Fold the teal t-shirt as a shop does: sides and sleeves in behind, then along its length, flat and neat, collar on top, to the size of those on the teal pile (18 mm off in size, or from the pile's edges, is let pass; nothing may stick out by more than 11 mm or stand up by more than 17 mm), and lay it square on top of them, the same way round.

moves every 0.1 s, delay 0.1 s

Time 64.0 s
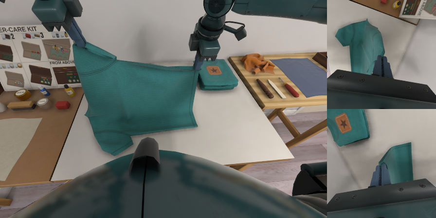C551 R530577362498597524509524403004e595518309 L440551354497596529491471595003e392509283 E494552

R498517521504500500500 L497517521
R498518521504500501500 L498518521503500500500
R498519522504500501500 L498519521503500500500
R498519522505500500500 L498519521503500500500
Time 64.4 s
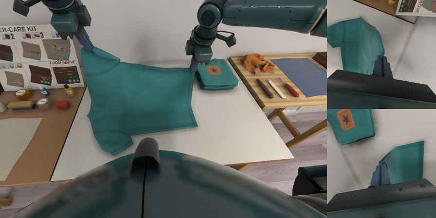C551 R530585372497596529509529405004e592523312 L439559363497594533491467594003e394513287 E494552

R498519521505500500500 L498519522503500500500
R498519521504500501500 L498519521503500500500e507507509
R498519522504500501500 L498520521503500501500e508507509
R498520521504500501500 L498520521503500501500e508509509
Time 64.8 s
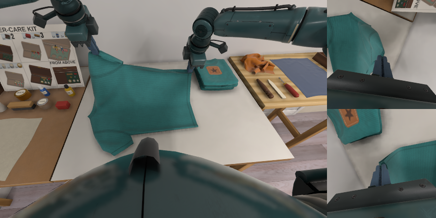C551 R529593381497594535509535407004e588528315 L438568373496593536491463593003e397517291 E494552

R498520521504500500500 L498520520503500500500
R498519520504500500500 L499519519503500500500
R498519519504500501500e489510505 L498519519503500500500
R498519519504500501500 L498519519503500500500
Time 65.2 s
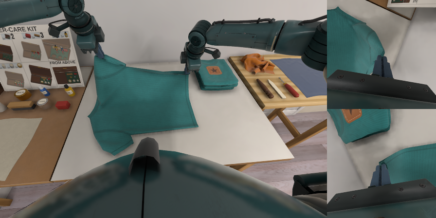C551 R528601389496592539509539409004e584532317 L438575380496592540491460591003e400521294 E494552

R498518519503500500500 L498519518503500501500
R498518517503500500500 L499518517503500501500
R498518516503500500500 L499517516503500500500
R499517515 L499517515
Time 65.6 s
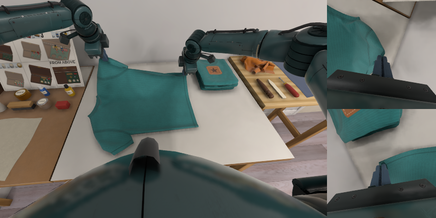C551 R527609397496590543509543410004e579538319 L437583388496590543491457590003e404526298 E494552

R499515515502500501500 L498516514502500500500
R499515514503500501500 L499515513503500500500
R499514512 L499513511
R498511510502500500500 L499511510
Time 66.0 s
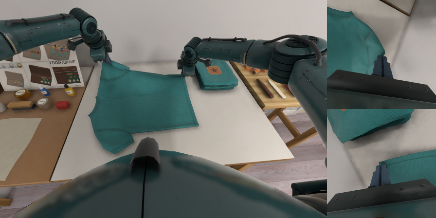C551 R527617403495589546509546412004e572545320 L436591395496589546491454588003e408533301 E494552

R499507506 L499507506501500500500
L500502502
hold
hold
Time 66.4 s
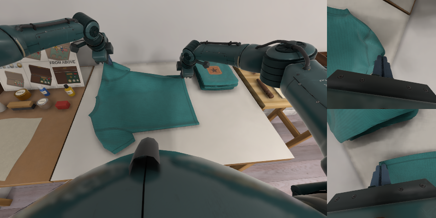C551 R526618405495588547509547412004e570547320 L436593396496588547491453588003e410534302 E494552

hold
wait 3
R500501499 L501502496499500500500e499496499
R501502498499500500500 L501503493498500500500
R501502497 L501504490497500500500
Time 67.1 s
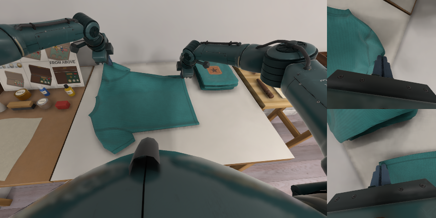C551 R526618404495588547509547412004e570546320 L436593395496589546492454588003e409533302 E494552

R500503497499501500500 L501504489497500500500
R500503496499500500500 L501505488497500500500
R500503496498500500500 L501505486496500500500
R501503495498500499500 L502506483495500499500
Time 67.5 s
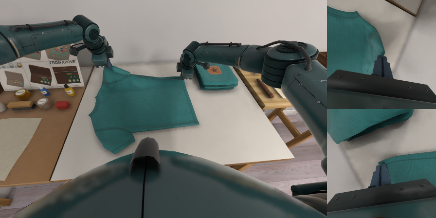C551 R527620403496590544508545411004e571547320 L437595389496591541492459591003e407533300 E494552

R500503495498500499500 L503506481495500499500
R500502495498500500500 L503507479495500500500
R500502494497500500500 L503508478494500500500
R501502493497500500500e500496500 L502510477494500499500e493498494
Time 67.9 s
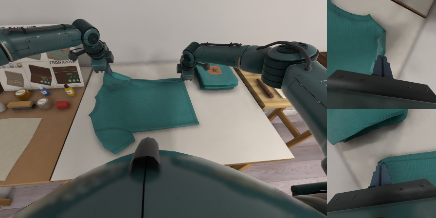C551 R527621400496591541509541409004e571547320 L438598380497594533491466594003e403533298 E494552

R501502494497500500500 L503512476494500499500
R501502494497500500500 L503514476494500500500
R500504494497500500500 L504517476494500500500
R500505494497500500500 L504519478495500499500
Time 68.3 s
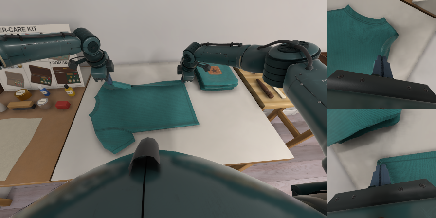C551 R527622398496593537509537408004e571547320 L440605370497597525491475596003e400533296 E494552

R501504494497500499500 L503520480495500499500
R501504495497500499500 L502520482495500499500
R500504496 L502519484496500500500
R500504496498500500500 L502518486497500500500
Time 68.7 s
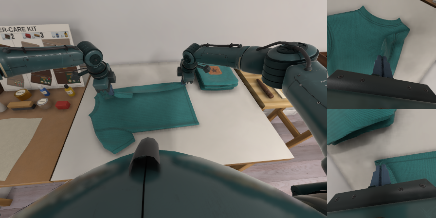C551 R527624395497594533509533406004e571547320 L441613362498598519491481598003e398537295 E494552

R500503497498500500500 L502517488497500500500
R500503498498500500500 L501515491e501503501
R500503498 L501514493498500500500
R500503498499500500500 L501512494
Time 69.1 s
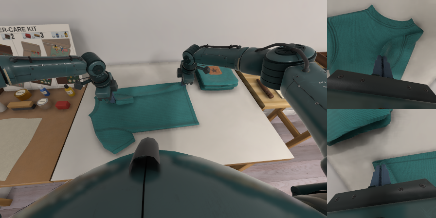C551 R527626394497595531509531405004e571548320 L441620358498599516491484598003e398539295 E494552

R500503499 L501511495499500500500
R500503499 L500509497499500500500
R500502499499500500500 L500509498
R501502500 L501508498
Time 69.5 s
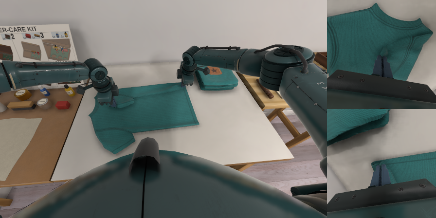C551 R527627394497596529509530405004e570549320 L442625357498599514491486599003e398542295 E494552

R500501500 L501506498
L500503499
hold
L500500500499500499500
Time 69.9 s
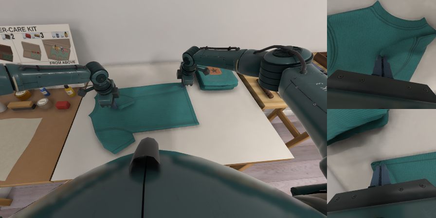C551 R527627394497596529509529405004e570549320 L442626356498599514491486599003e398542295 E494552

L500500500
L500500500500500500500
hold
hold
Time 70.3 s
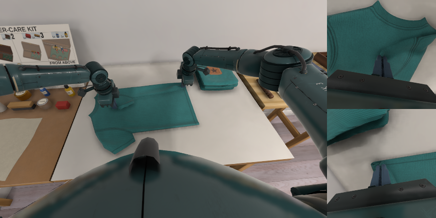C551 R527627394497596529509529405004e570549320 L442627356499599514491486599003e398543295 E494552

R500501498498500500500 L500501498498500500500
R500502496496500500510 L500501497496500500510
R500501496496500499505 L501501496496500500505
R501500496497500499510 L501501496498500500507
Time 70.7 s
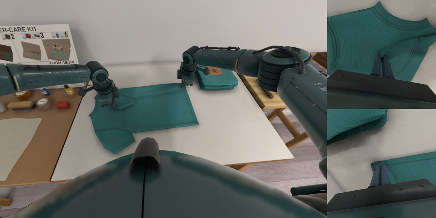C551 R528628392498597525509525404007e569550320 L442627355499599510491490599013e399543296 E494552

R500500496497500500500 L501501496498500500500
R500501496497500500510 L500500496498500500513
R500501496497500500500 L501500496
R501500496497500500507 L500500496499500499506
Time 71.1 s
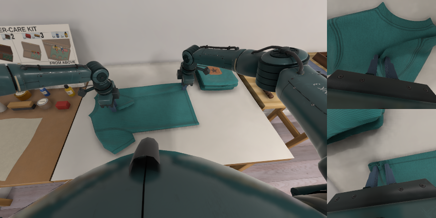C551 R528628391498598521509521403020e569550320 L442627353499600508491492599020e399543296 E494552

R501500496497500499500 L500500496498500499500
R500500497497500499507 L500501496498500500507
R500500497496500500500 L501501497
R501500496497500500506 L501501496499500500507
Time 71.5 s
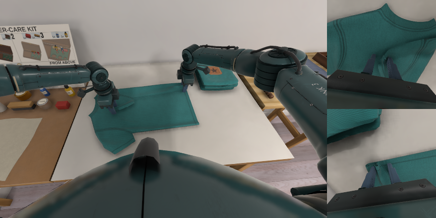C551 R528628389499599517509517402034e568550320 L442627352500600506491494599033e398543295 E494552

R501500496497500500500 L501500496498500500500
R501500497497500500500 L500500496
R500501498 L500500498499500500500
R500500498 L500499499
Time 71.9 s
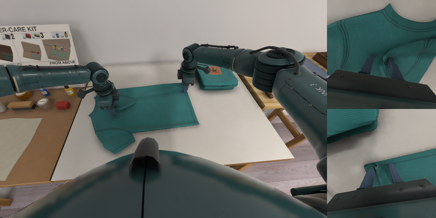C551 R528628388498599512509512401040e567550320 L443627350499600504491496599040e398543295 E494552

R501493497 L501494499
R501486496499500499500 L501487498
R501481495 L500482496e495487497
R500478494499500500500 L500479496
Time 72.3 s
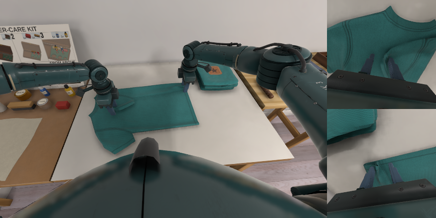C551 R528624387499599512509512401040e569549320 L443623349500600503491496600040e398542295 E494552

R501477493498499500500 L500478495
R501477493 L501478495
R501480494499500500500e507484500 L500480496
R501484495e504488501 L500484497
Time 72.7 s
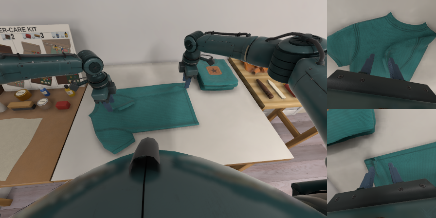C551 R529613383499600510510510401040e574541320 L443613347499600504491496599040e395536293 E494552

R500491497499500500500 L501491499
R500497499
L500501500
hold
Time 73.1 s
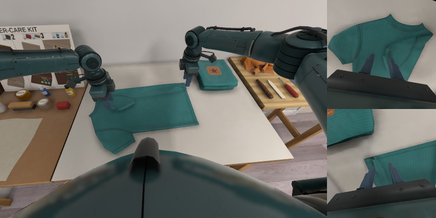C551 R529611383499600509510509401040e575540320 L443611347499600503491496600040e394535292 E494552

hold
B508500500
B521500500
B529500500
B524499500
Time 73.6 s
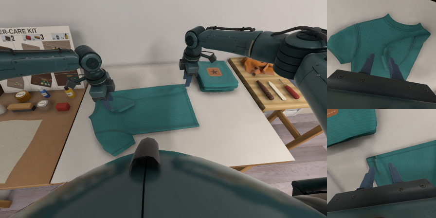C551 R529611383499600509510509401040e574540322 L443611347499600504491496599040e394535294 E494552

hold
hold
hold
hold
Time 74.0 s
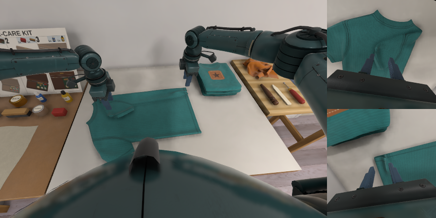C551 R529611383499600509510509401040e575540320 L443611347499600504491496600040e394535293 E494552

hold
hold
R499507500498500500493 L501507498499500500491
R498514500497500500485 L501514498499500500483
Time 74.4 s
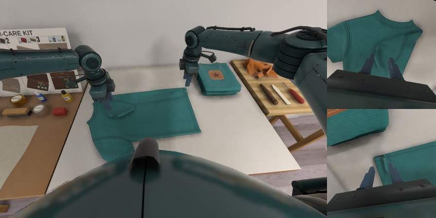C551 R529611383499600509510509401040e575540320 L443611347499600503491496600040e394535292 E494552

R497518500496500500500 L501518498499500500500
R497517500496500500488 L502517497499500500486
R497517500496500499500 L502517496498500500500
R497516500497500499500 L501516497
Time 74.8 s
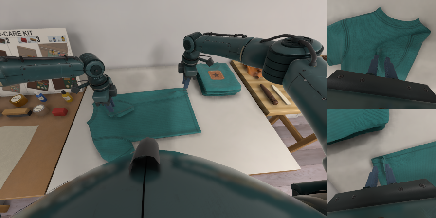C551 R528619383499600502510502400018e568546321 L444619345499600501491499600015e396539294 E494552

R498513500498500500500 L500512498
R499509500 L500508500
R500509500 L500507500
R500511500 L500508500
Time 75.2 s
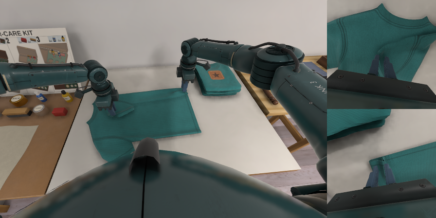C551 R527624382500600500510500400018e565550321 L444624345500600500491500600015e396542294 E494552

R500511501 L500508500
R500511500 L500508500
R500510500 L500507500
R500508500 L500506500
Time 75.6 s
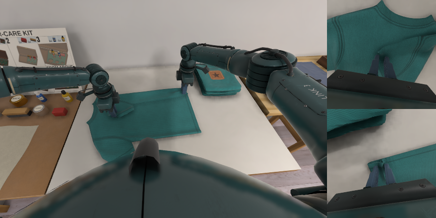C551 R527629382500600500510500400018e563552320 L444627345499600500491500600015e397544294 E494552

hold
R500502500
L500501500
hold
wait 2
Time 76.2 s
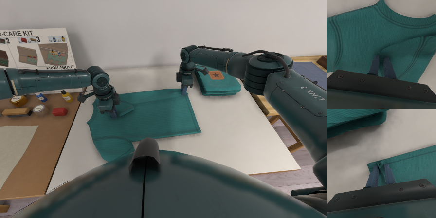C551 R527630383500600500510500400018e563553320 L444629345499600500491500600015e397544295 E494552

R500502499500500500504 L500500500499500499503
R500502498500500500508 L500501499499500499504
R501502497 L500501499500500500500
R501502497500500500504
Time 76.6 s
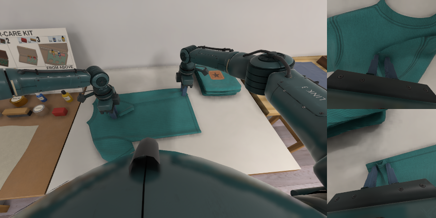C551 R527630382500600500510500400026e564553320 L444629345500600500491500600019e397544294 E494552

R501502497 L500500499
R501502498499500500504 L500501499500500500504
R501502497 L500501499
R501501497500500500504
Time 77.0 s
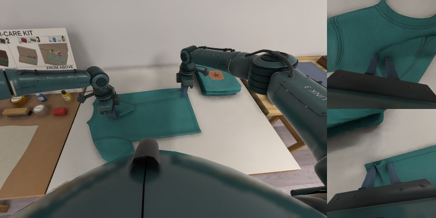C551 R527630381500600500510500400034e565552320 L444629344500600500491500600023e397544294 E494552

R501501497 L501500499e501497501
R501502498499500500504 L501500499500500500504e501496501
R501502497 L500500499
R501501497 L500501499
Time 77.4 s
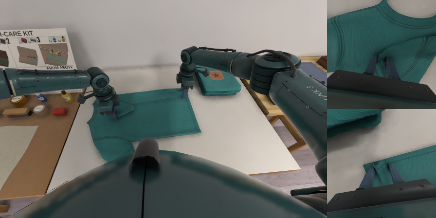C551 R527630380500600500510500400042e566552320 L444629344500600500491500600027e397543294 E494552

hold
R500500499 L500499499
R501495498 L500493498
R501488496e508489501 L499487497
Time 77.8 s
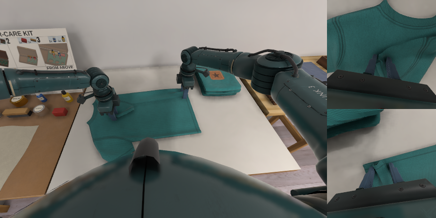C551 R528630379500600500510500400042e568552320 L444628343500600500491500600027e396543294 E494552

R501481495 L499481496
R501478494 L499477496500500500503
R501477494 L499476495
R501477494 L499477495
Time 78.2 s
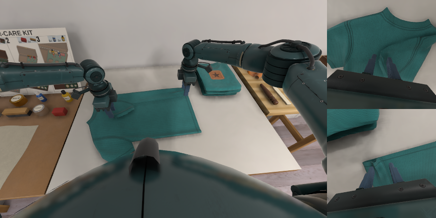C551 R528620377500600500510500400042e573545320 L444618341500600500491500600030e393538291 E494552

R501480494 L499479496
R500484495 L499483497e497489497
R500492498 L499491498
hold
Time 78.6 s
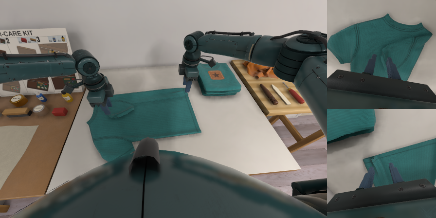C551 R528614375500600500510500400042e576542320 L443611340500600500491500600030e391534290 E494552

R500500500 L500500500
hold
R500501501500500500460 L501501501500499500470
R500505506500500500460 L502506506500496500500
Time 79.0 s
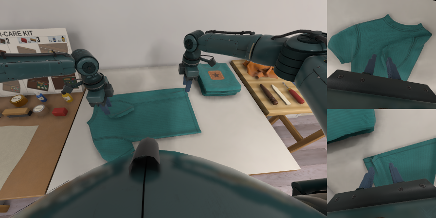C551 R528614375500600500510500400038e576542320 L443612340500600500490500600028e392534290 E494552

R499509512500500500462 L503511512500493500500
R499510514 L504513514500492500500
R499510514 L504513514500492500500
R500510515 L504512514500491500500
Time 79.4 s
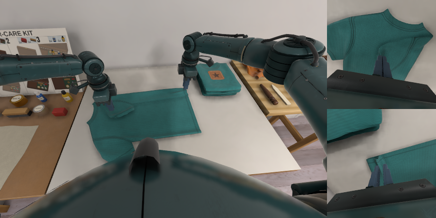C551 R528618381500600499510499400002e569545321 L445617345500600500479500598000e396538294 E494552

R499510515 L504513514500491500500
R499511515 L505513514500492500500
R499510514501500500500 L504513513501492500500
R500511508 L502511508
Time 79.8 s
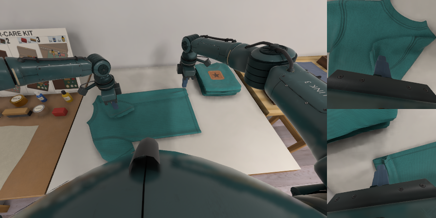C551 R528622386500600499510499400000e562549321 L447621350500600500468501595000e400541297 E494552

R500511503 L501510502
R500512501 L500510500
R500513501 L500512500
R500513500 L499511500
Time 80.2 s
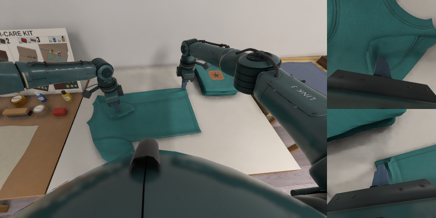C551 R528628388500600500510500400000e555553320 L447627352500600500465500594000e402545298 E494552

R500511500 L499509500e503501502
R499506500 L500505499
L501501500500500500500
L500501500
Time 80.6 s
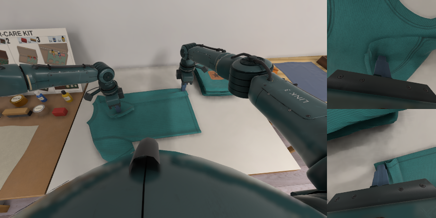C551 R528630388500600500510500400000e553555320 L447629352500600500465500594000e403545298 E494552

hold
R500502500500500500510 L500501499500500500510
R500502498500500500509 L501501498500500500509
R501502496500500500512 L501501497500500500514
